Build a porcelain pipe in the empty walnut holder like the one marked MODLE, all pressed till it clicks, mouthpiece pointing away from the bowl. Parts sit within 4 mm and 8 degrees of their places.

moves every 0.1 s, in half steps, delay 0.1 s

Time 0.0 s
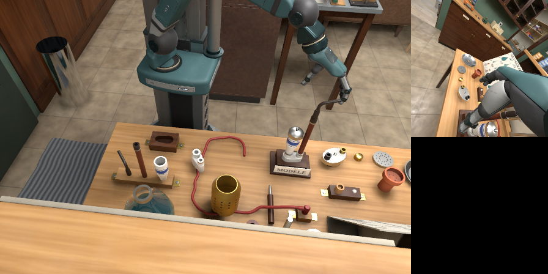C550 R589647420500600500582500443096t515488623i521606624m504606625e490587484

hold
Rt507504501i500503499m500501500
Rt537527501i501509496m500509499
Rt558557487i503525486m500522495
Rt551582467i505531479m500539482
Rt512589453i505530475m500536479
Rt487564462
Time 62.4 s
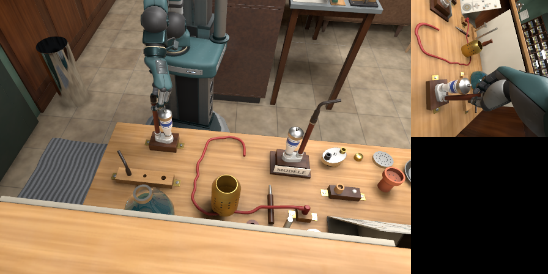C550 R464660414464591482548502413007t516538624i523558624m506560625e465578530

R500512500t501520492i499492498m499488495
R500514500t502522490i499491497m499487494
R500516500t503523490
R500520500i498491496
R498522501m500486493
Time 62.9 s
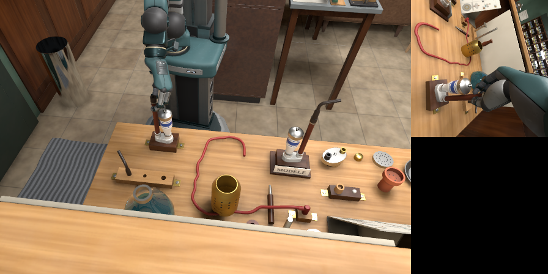C550 R464660414464591481548501413005t515539624i523557624m505560625e465578529

hold
R500516500t503524490i499493498m501488495
R500512500
R500508500
R500506500
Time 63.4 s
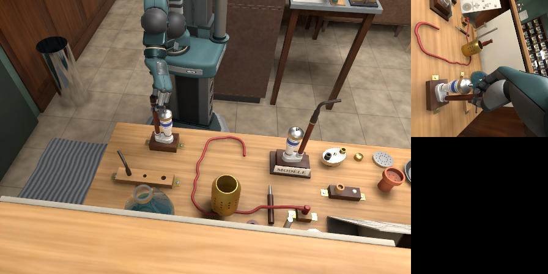C550 R464661414464591481548501412005t515538624i523557624m506560625e465578529

R500502500
Rt502523490i498492497m499487494
hold
hold
R500500500500500500500
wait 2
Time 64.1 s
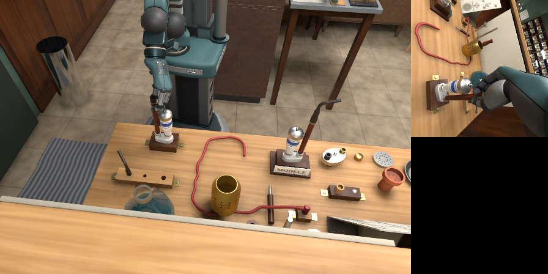C550 R464660414464591482548502412005t516539624i523558624m506560626e465578529

hold
Rt501514494i499495498m500492496
R500502500t500502500i500499500m500498500
Rt500498500i500502500m500502500
Rt500497500i500504500m500504500
Rt500491499i500509500m500508499
Rt500487500i500512501m500510499
Rt500489500i501507501m501506500
Rt500494500m501502500
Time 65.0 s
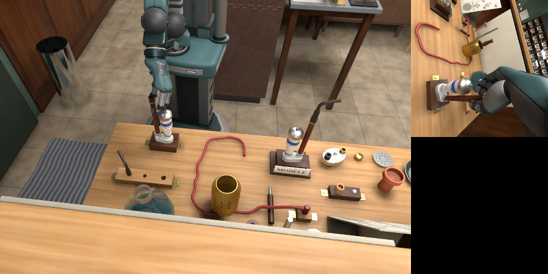C550 R464661414464592482548502412027t515527624i523568625m506570625e465578529

Rt500499500m501499500
hold
R500492500m500499500
R500474500
R500452500
R499432498
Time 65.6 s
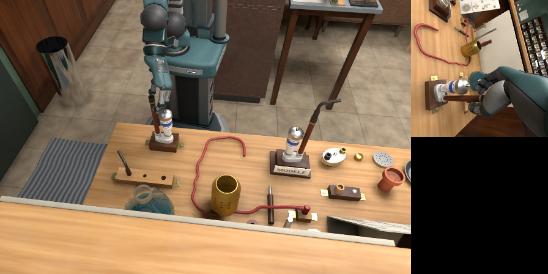C550 R464655414464591482548502412030t515524624i524569625m507570625e465578531

R493430481503506497500
R480448448504520488500
R467472414505534479500
R458490398505540474500
R457496396505540474500
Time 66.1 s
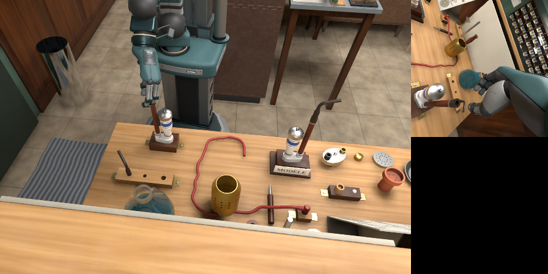C550 R460644402472595490533500406030t515524624i524569625m507569625e465578523

R457500395505540474500
R460512402502536478500
R466542425502528482500
R477572453500520489500
R489596478498510494500
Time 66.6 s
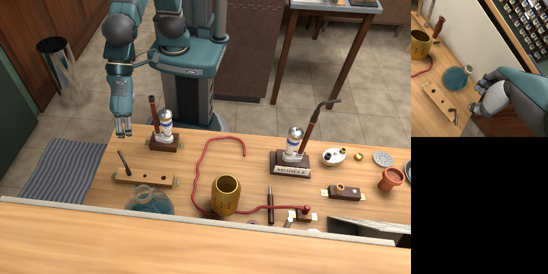C550 R451649379490599501503501400030t515524624i524569625m507569625e461586496

R498606494
R501610502
R496608501
R487604501500502500500
R479596502500504500500
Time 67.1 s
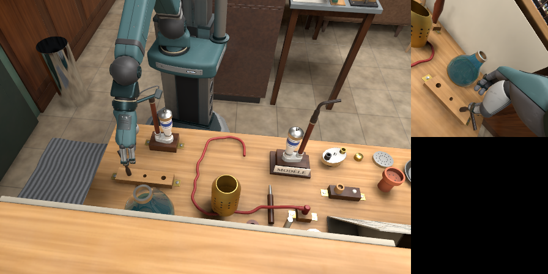C550 R449680378491600501499501400030t515524624i524569625m507569625e460592487

R477582502500504500500
R477566502
R481550501498502501500
R486534501498502501500
R494518500500502500500
